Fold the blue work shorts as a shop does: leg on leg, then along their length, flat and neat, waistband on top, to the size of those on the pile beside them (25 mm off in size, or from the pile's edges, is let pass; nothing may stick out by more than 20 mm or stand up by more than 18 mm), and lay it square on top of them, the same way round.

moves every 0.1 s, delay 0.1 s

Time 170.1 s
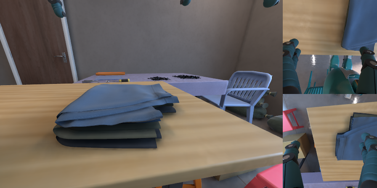C517 R538472303500600500401500488126t500424645i512574646m488574647e605431276 L438472314500600500599500512126t500576645i512426646m488426646e378436276 E509517

done
